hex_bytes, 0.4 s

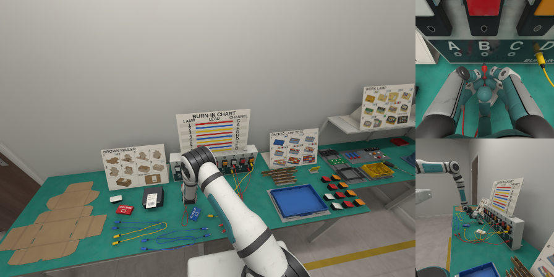R -128 945 632, -13 63 77, 66 64 -41, 14, tips 0 -16 147, 16 -5 147, 6 6 143, 12 -17 93, -8 -4 143. Base. Camera 1009, 0 64 77, 100 0 0

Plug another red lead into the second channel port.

84B7A08DF7AC7E57F9EDF800800800800800800800800800800800800800800800800800800
